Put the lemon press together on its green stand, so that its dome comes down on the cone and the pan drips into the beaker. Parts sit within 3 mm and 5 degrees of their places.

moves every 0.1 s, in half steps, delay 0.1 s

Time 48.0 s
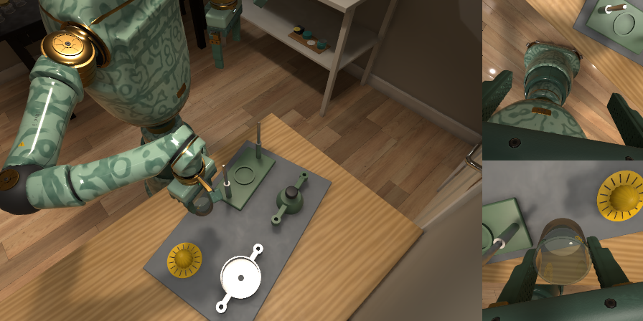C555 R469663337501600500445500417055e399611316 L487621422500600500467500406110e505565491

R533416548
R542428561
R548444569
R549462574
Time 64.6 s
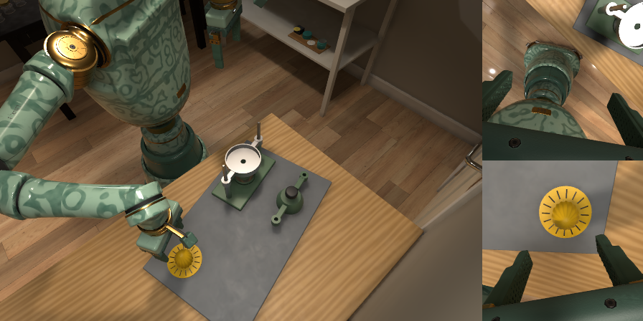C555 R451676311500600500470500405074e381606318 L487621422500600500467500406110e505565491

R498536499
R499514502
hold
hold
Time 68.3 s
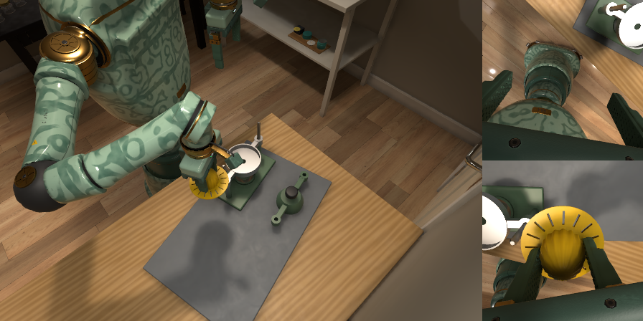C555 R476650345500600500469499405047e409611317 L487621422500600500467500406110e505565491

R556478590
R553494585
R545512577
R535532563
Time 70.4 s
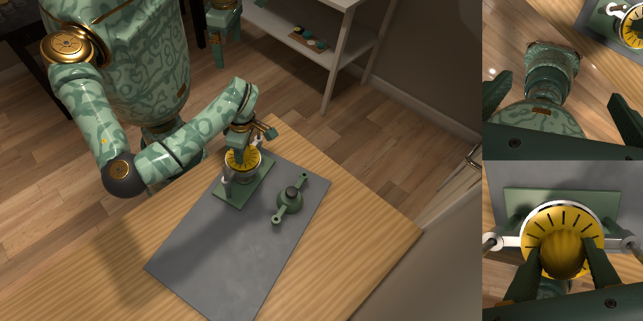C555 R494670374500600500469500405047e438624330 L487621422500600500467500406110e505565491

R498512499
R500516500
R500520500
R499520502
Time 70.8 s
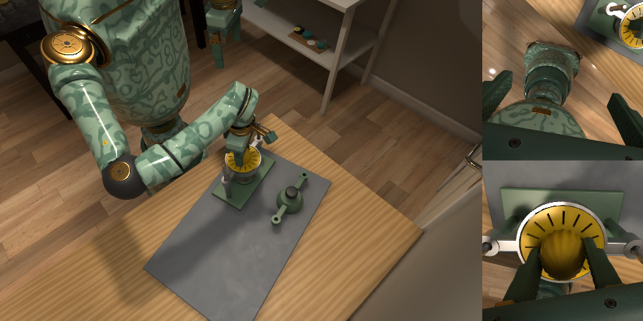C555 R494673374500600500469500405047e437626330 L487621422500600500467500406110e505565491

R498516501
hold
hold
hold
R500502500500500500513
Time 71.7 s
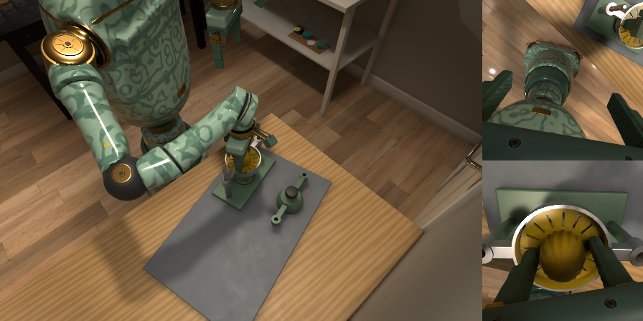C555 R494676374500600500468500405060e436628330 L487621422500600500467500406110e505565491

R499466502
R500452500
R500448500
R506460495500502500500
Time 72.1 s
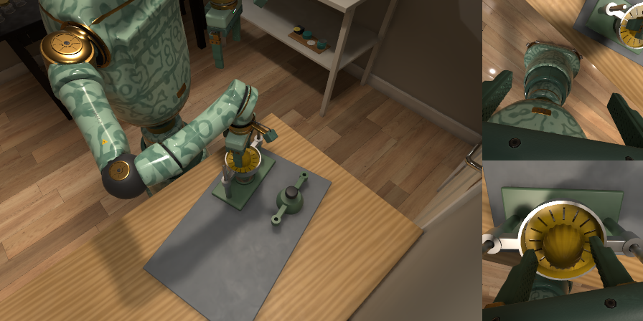C555 R494670374500600500469500405060e437624330 L487621422500600500467500406110e505565491

R516478490
R531498480500502500500
R552514466500504500500e518518516
R568530456500506500504e525528527
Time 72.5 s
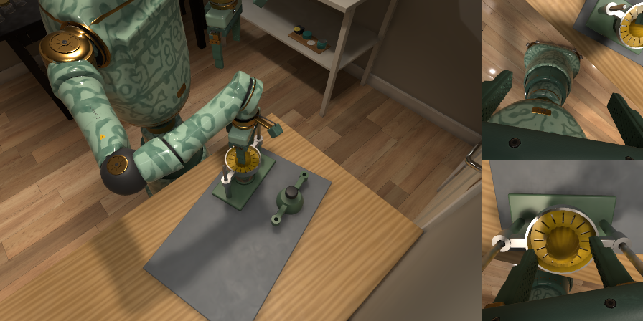C555 R498665371500600500467500405060e439620330 L487621422500600500467500406110e505565491

R575540452500506500500e532528533
R576544450499506498500e535524536
R575546452499506498500e539524543
R565540459499504498500
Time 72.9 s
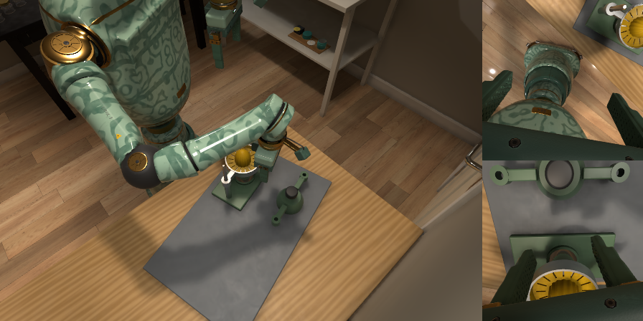C555 R514673361499600501463500407064e446626337 L487621422500600500467500406110e505565491

R547532469499504498500
R529518482
hold
R502500499
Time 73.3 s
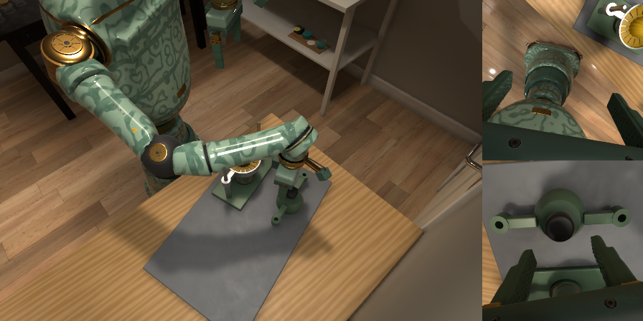C555 R525680354499600501460500408064e453628345 L487621422500600500467500406110e505565491

hold
hold
R510510495
R518522489498500499500
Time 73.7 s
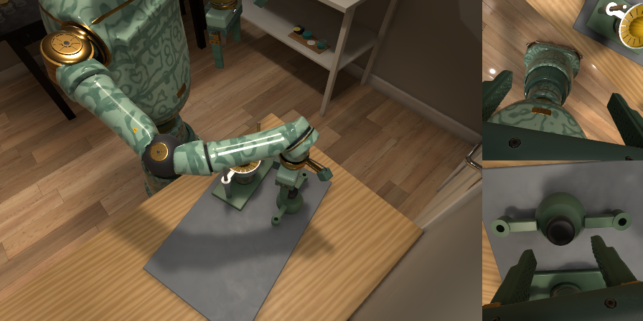C555 R525680353500600500460500408064e453628345 L487621422500600500467500406110e505565491

R514530494
R507534498
R502530499
R500522500
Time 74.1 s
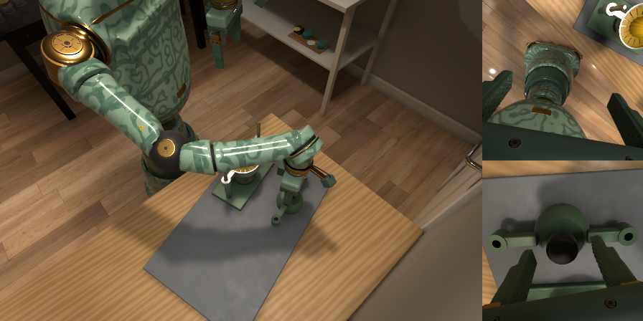C555 R528687352500600500460500408064e456630349 L487621422500600500467500406110e505565491

hold
hold
R498500499
R498500499500500500462
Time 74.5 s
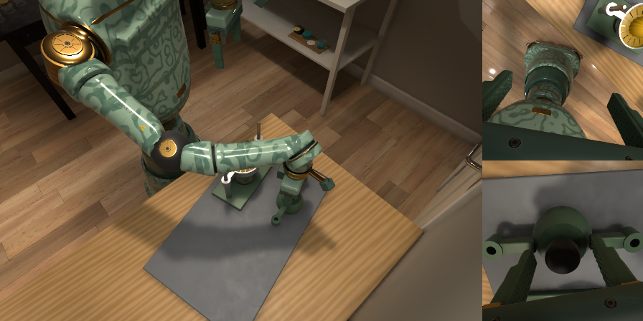C555 R529689352500600500460500408064e456631349 L487621422500600500467500406110e505565491

hold
hold
hold
R500496500
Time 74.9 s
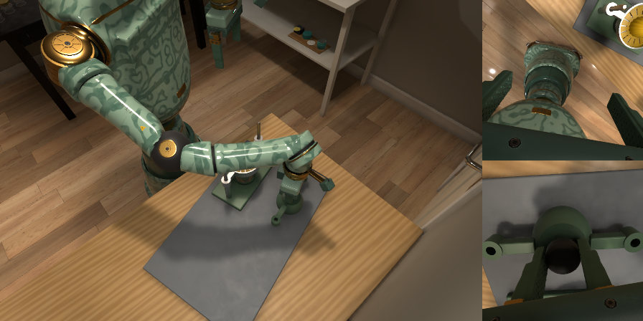C555 R528690352500600500460500408035e456631349 L487621422500600500467500406110e505565491

R500478500
R499456502
R497430503
R493410504
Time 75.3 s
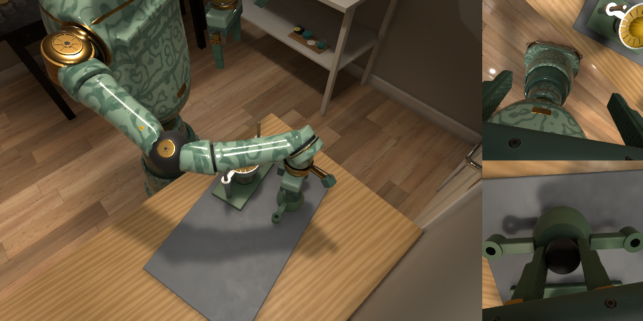C555 R528684352500600500460500408035e456629348 L487621422500600500467500406110e505565491

R485402508
R479400514
R468404522
R458410527
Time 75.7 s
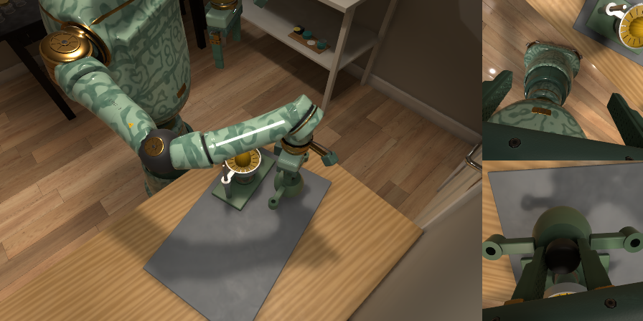C555 R525663354501600499460500408035e454621343 L487621422500600500467500406110e505565491

R446424534
R435438541
R425456548
R420470551
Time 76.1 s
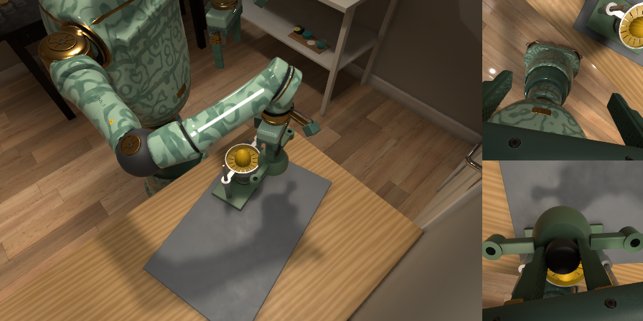C555 R512648362501600499460500408035e449611335 L487621422500600500467500406110e505565491

R425480548
R435486541
R451492529e485494489
R468494522
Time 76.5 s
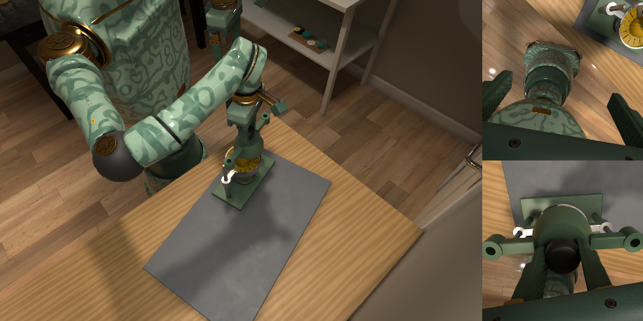C555 R497644372501600499461500408035e442606329 L487621422500600500467500406110e505565491

R484496512
hold
R498498501
hold
R498500501
R498508501
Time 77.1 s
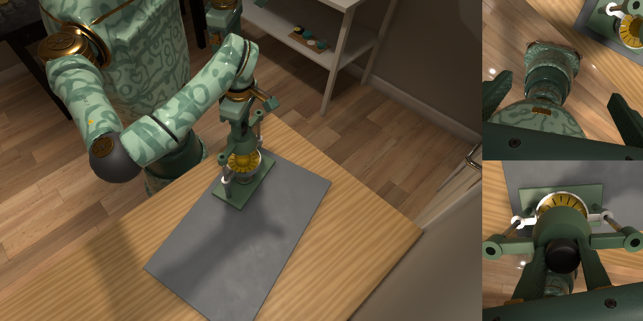C555 R494644374500600500460500408035e441606328 L487621422500600500467500406110e505565491

R498516501
R499518502
R500514500
R500510500
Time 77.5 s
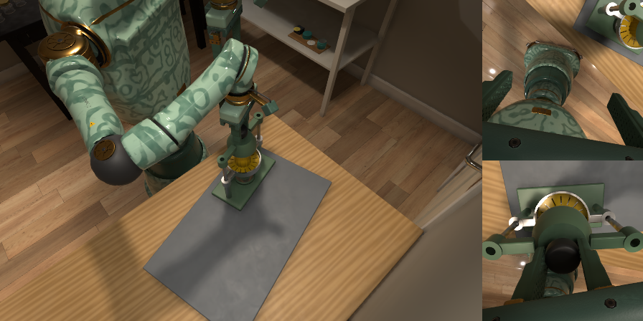C555 R494647374500600500460500408035e440608328 L487621422500600500467500406110e505565491

R498510501
R498514501
R499518502
R499526502
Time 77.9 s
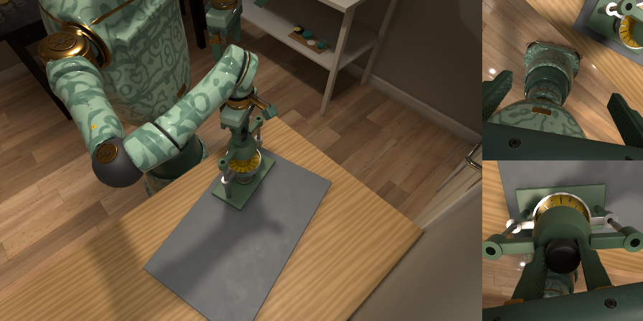C555 R494651374500600500460500408035e440610328 L487621422500600500467500406110e505565491

R498532499
R498534499
R499530502e497530503
R499524502
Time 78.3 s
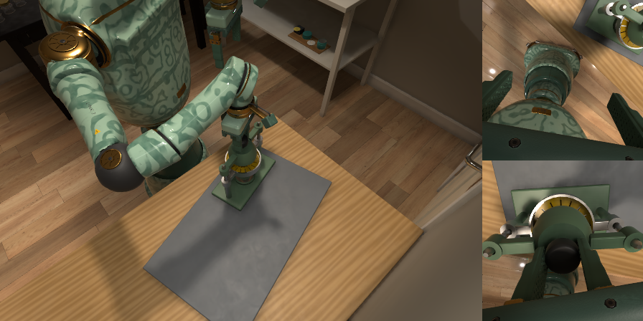C555 R494658374500600500460500408035e439615328 L487621422500600500467500406110e505565491

R498518499
R498508499
hold
hold
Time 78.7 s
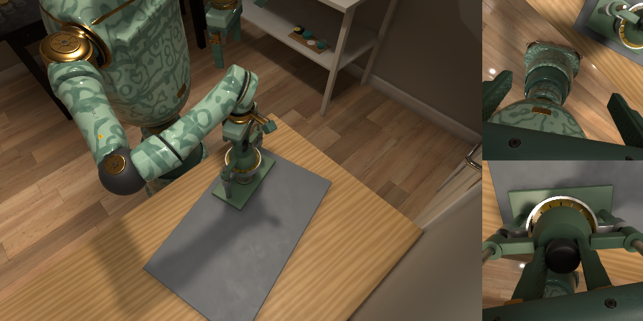C555 R494662374500600500460500408035e439619329 L487621422500600500467500406110e505565491

R498502501500500500525
hold
R500502500
R500500500
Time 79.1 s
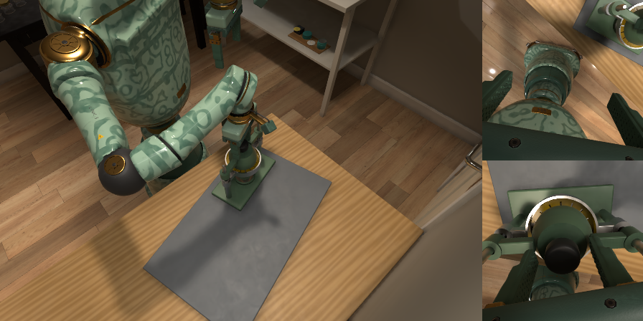C555 R494662374500600500460500408060e439619329 L487621422500600500467500406110e505565491

R499496502
R499480502
R498462499
R496442499
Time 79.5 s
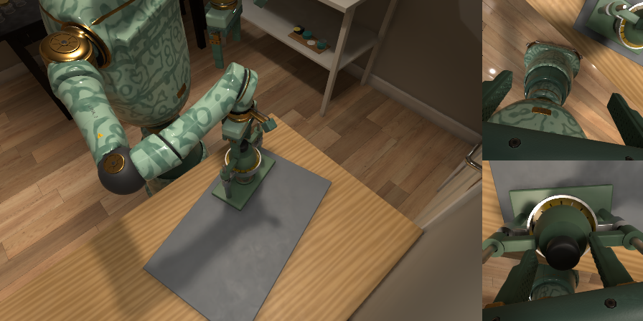C555 R494659374500600500460500408060e439618329 L487621422500600500467500406110e505565491

R491428501
R482426505
R469432507
R453444511e481458488
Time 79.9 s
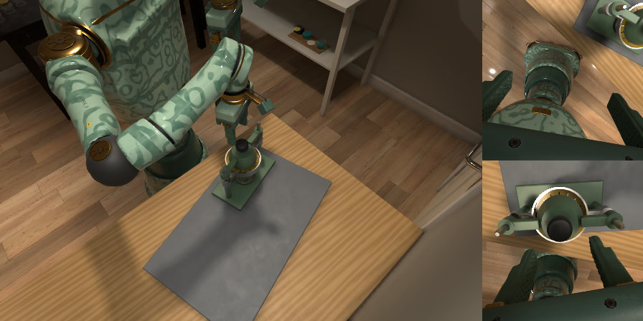C555 R491645374500600500460500408060e439607327 L487621422500600500467500406110e505565491

R441454513e475468486
R433468515e469472484
R426478515e464476483
R438488512e471486487
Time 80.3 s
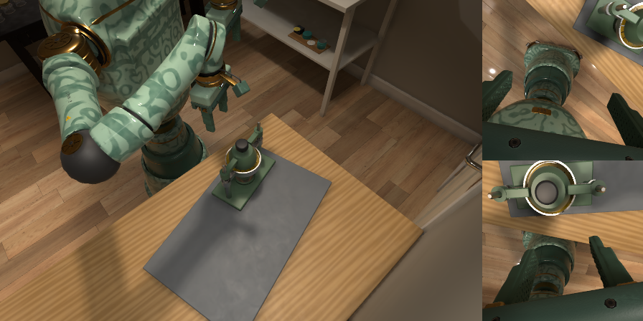C555 R478636377501600499461500408060e433599324 L487621422500600500467500406110e505565491

R455496509
R475500505
hold
hold
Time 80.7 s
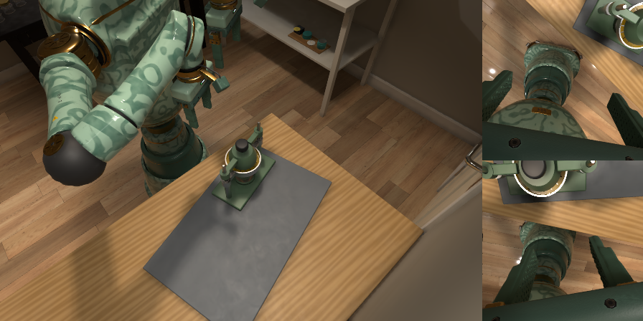C555 R469635379500600499461500408060e428597322 L487621422500600500467500406110e505565491

hold
hold
hold
hold
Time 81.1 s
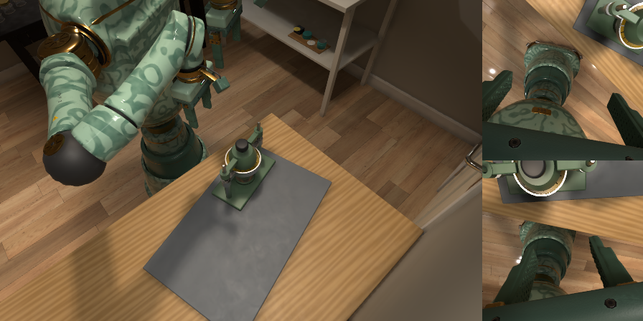C555 R469635379500600500460500408060e428597322 L487621422500600500467500406110e505565491

hold
hold
hold
hold
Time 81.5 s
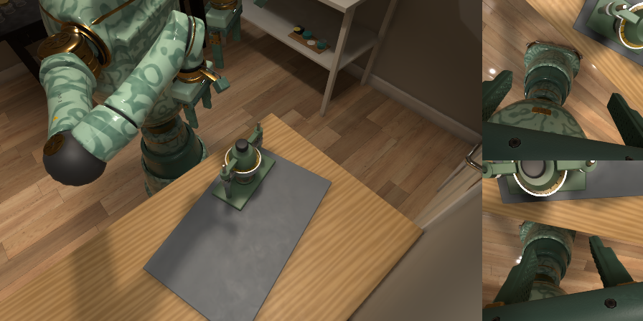C555 R469635379500600500460500408060e428597322 L487621422500600500467500406110e505565491

done
